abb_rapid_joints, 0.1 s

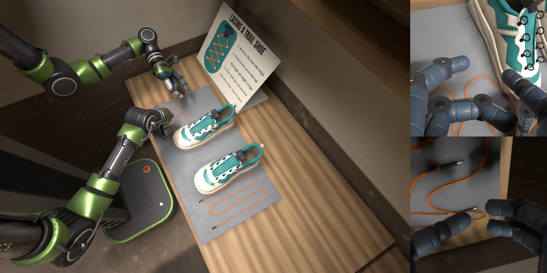R joints -41 -10 102 -7 -52 -120, 362 88 74, -11 49 -86, -98 7 17, 14, tips 0 -16 129, 12 15 131, -12 15 130. L joints 14 3 86 72 -106 44, 512 129 136, 38 -61 -69, -53 -76 38, 15, tips 0 34 145, 12 -18 147, -12 21 97. Torso joints 743. Base. Camera 356 -367 800, 19 36 -91, 88 -47 0
T_ROB_R: MoveAbsJ [-40.6,-10.5,101.7,-7.4,-52.1,-119.9], vmax, fine, tool0;
T_ROB_R: g_MoveTo 14.1;
T_ROB_R: Set_thumb [0.0,-16.3,129.5];
T_ROB_R: Set_index [11.5,14.9,130.5];
T_ROB_R: Set_middle [-11.5,14.9,130.4];
T_ROB_L: MoveAbsJ [14.4,2.7,85.6,72.2,-106.3,43.5], vmax, fine, tool0;
T_ROB_L: g_MoveTo 15.4;
T_ROB_L: Set_thumb [0.0,34.2,145.4];
T_ROB_L: Set_index [11.5,-18.1,146.9];
T_ROB_L: Set_middle [-11.5,21.5,97.3];
Set_torso [743.1];
Set_base [0.0,0.0,0.0];

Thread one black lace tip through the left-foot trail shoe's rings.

T_ROB_R: MoveAbsJ [-41.7,-10.5,102.1,-7.9,-51.5,-130.5], vmax, fine, tool0;
T_ROB_R: g_MoveTo 14.2;
T_ROB_R: Set_thumb [0.0,-16.9,129.5];
T_ROB_R: Set_index [11.5,15.0,130.5];
T_ROB_R: Set_middle [-11.5,15.0,130.3];
T_ROB_L: MoveAbsJ [14.4,3.0,85.0,72.4,-106.3,43.6], vmax, fine, tool0;
T_ROB_L: g_MoveTo 15.3;
T_ROB_L: Set_thumb [0.0,34.3,145.4];
T_ROB_L: Set_index [11.5,-17.4,146.9];
T_ROB_L: Set_middle [-11.5,21.3,97.3];
Set_base [-0.1,0.0,0.0];
